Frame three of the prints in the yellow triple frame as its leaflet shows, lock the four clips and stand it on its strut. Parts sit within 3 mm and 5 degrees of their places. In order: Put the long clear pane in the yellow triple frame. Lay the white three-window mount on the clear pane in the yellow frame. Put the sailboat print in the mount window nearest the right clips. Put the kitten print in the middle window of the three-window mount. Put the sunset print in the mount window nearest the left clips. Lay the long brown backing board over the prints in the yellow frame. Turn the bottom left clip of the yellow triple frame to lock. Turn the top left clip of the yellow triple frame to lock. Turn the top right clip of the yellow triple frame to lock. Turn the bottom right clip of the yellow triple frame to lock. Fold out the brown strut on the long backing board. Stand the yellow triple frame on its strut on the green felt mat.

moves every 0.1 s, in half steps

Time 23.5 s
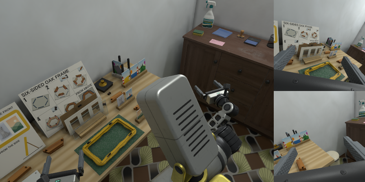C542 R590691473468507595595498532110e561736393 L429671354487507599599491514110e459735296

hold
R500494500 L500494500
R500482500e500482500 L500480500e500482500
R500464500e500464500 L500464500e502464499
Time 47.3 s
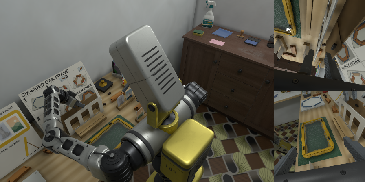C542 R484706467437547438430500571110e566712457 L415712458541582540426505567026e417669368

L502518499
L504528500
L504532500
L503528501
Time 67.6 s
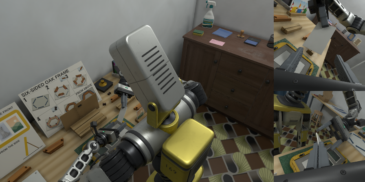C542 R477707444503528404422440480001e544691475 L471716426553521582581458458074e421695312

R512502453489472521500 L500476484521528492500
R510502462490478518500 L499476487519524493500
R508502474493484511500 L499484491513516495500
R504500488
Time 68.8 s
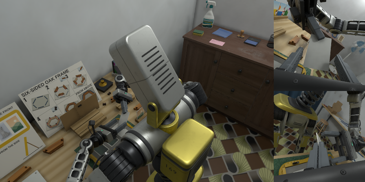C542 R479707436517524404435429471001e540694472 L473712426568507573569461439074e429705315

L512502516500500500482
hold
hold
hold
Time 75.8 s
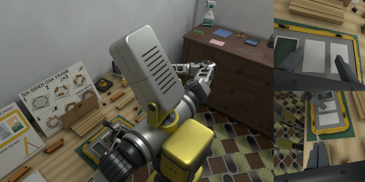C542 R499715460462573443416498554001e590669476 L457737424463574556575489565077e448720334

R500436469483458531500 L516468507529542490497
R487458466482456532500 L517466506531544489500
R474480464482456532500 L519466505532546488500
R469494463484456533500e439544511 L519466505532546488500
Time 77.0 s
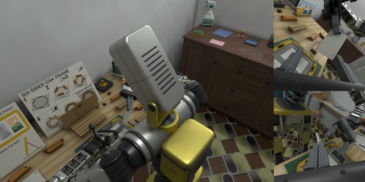C542 R483707440500529404419443483001e555690477 L468716425548523585583458464074e413683315

R478500476488470523500 L511476496524532493500
R477500477488468523500 L513474495521534492500
R483502482491474520500 L512480493515528494500
R489502490496484512500 L509488495511518496500
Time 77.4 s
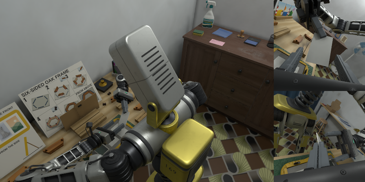C542 R479707436514524404433431473001e542693473 L470712424565510575572460443074e407670326

R497500495
R499500498
R500500500500500500500
hold
hold
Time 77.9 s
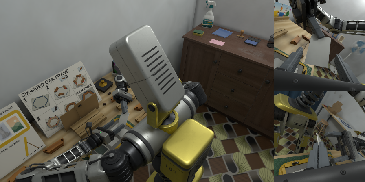C542 R479707436517523404435429471001e540693473 L471712423567507574570461440074e407670327

L505500504500502500500
L511500510
L516502519
L518504522
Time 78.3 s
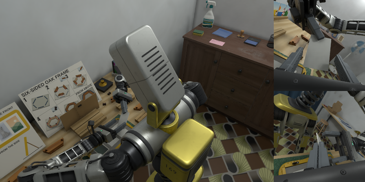C542 R479707436517523404435429471001e540693473 L473712425568507573569461439074e408671330

L516504519500502500500
L511502514500502500482
hold
L503500501
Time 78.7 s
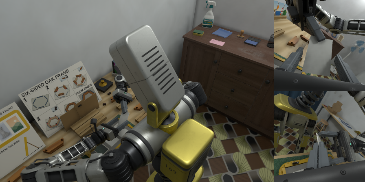C542 R479707436517523404435429471001e540693473 L475712429569507572568461438074e408673333

hold
L500500500
hold
R500500500500500500523
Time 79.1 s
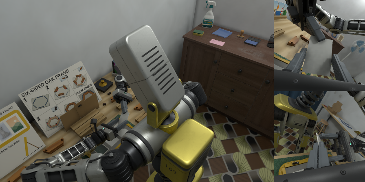C542 R479707436517523404435429471001e540693473 L475712429569507572568461438059e408673333

L500500500500500500496
hold
hold
R501500502
R503494510
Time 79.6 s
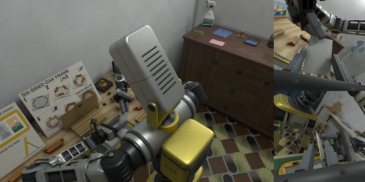C542 R479707436517523404435429471024e540693473 L475712429569507572568461438059e408673333

R508486521500502500540 L499500498500498500500
R510480532500510493540 L495506496497492502500
R511478538499518487540 L490512494490484503500
R508486537500526481540 L482516492485474506500
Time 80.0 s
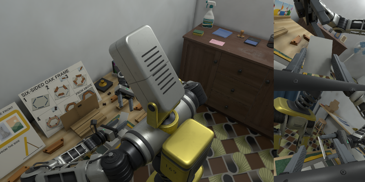C542 R481704442511523403430433476066e544691475 L474714428564510576573460444059e409674330

R504496530500532477540 L476520487479468508500
R503500524500532477515 L477524481477466509500
R502502520499530479500 L478524483479468508500
R500502519499530479500 L476524484480470510500e555568437
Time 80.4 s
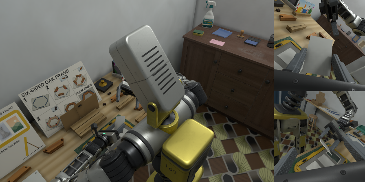C542 R482703447492522403416446494110e554690477 L470718425544526586585458470059e417688313

R501504521501530478500 L474526483480468510500e551552453
R502504527501536474500 L469528479476458510500e560558460
R502506531500544469500 L463534473470452513500e569566468
R503506536499548468500 L458536469467448515500
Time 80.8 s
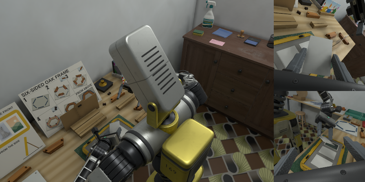C542 R482704452474525407409460515110e566687478 L464723421519542589592462498059e429700304

R503506536501548467500e565466503 L460534468466446513500
R503508536500548465500e562462503 L462532467468446512500
R505508536498548466500e556464499 L462534464469448514500
R505508536500544469500e550464498 L464534463467448515500
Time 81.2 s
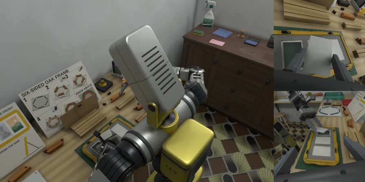C542 R483706461447537423415487552110e579680478 L454732412476564573586478547059e441712307

R506508534501540471500 L467532464468450512500
R504506526501530478500 L474534469471458510500
R502504515499520487500 L481532476477468509500
R501502506 L490526487487480505500
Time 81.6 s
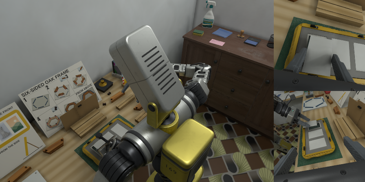C542 R484707466438546437429500570110e586674477 L447739405451574547567497574059e449719315

R501502502501502497500 L497518495495492503500
R500500500 L499508498498498501500
L500502500
hold
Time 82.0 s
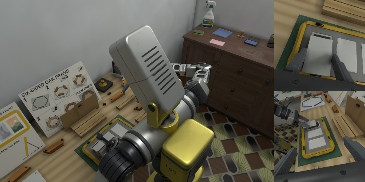C542 R484707467438547438429500571110e586674477 L447741404448574543564500577059e450720316

L501500502
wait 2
L499500503
L496502505497500499500
L491506508495500499500
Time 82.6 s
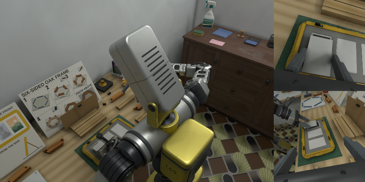C542 R484707467438547437429500571110e586674477 L446741405449575542564501577059e450720317

L487510510493502497500
L487510510491502496500
L487508510491500496500
L492508510
